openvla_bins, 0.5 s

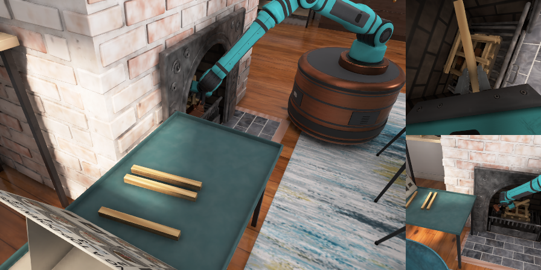R -45 -213 1509, -37 16 92, 92 24 32, 19. Base. Camera 1100, 3 -80 -60

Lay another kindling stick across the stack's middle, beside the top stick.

74 136 169 107 143 198 23 128 128 128
